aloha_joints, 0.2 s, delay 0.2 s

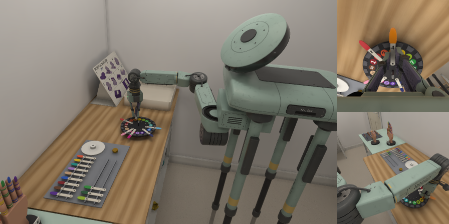R joints 82 104 -94 84 -73 88 63, 667 -355 70, -2 4 -100, -88 -48 0, 12. Torso joints 618. Base. Camera 358 928 853, 7 -86 -50, -99 -12 7
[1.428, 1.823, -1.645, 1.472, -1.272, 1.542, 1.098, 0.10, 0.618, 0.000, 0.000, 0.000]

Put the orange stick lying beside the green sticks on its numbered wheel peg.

[1.428, 1.809, -1.659, 1.483, -1.288, 1.523, 1.103, 0.08, 0.618, 0.000, 0.000, 0.000]
